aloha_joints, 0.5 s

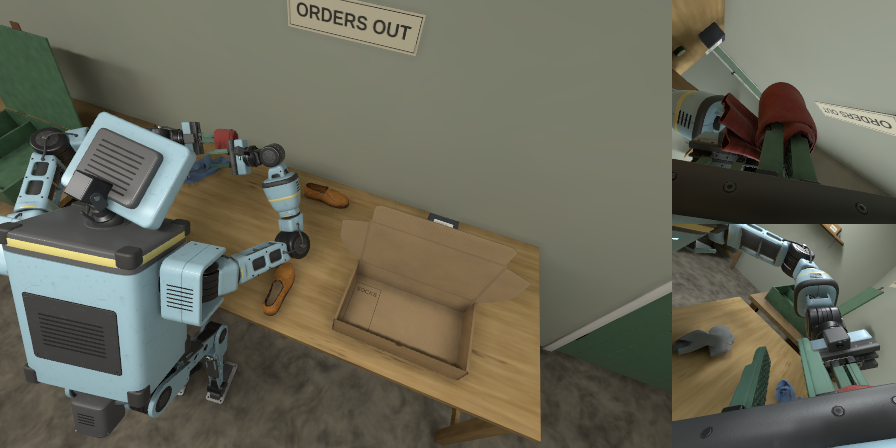R joints 90 34 -17 104 122 -81 -82, 472 -129 321, -12 97 -19, 60 23 77, 30. L joints 139 24 -104 92 64 14 169, 588 -109 319, 25 -97 7, 58 21 79, 4. Torso joints 320. Base. Camera -269 -641 1071, 60 6 -79, 19 -98 6
[2.433, 0.414, -1.808, 1.612, 1.119, 0.252, 2.942, 0.04, 1.566, 0.598, -0.298, 1.822, 2.131, -1.418, -1.440, 0.28, 0.320, 0.000, 0.000, 0.000]

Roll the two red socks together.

[2.432, 0.414, -1.807, 1.612, 1.121, 0.252, 2.943, 0.00, 1.566, 0.598, -0.298, 1.822, 2.131, -1.418, -1.440, 0.28, 0.320, 0.000, 0.000, 0.000]
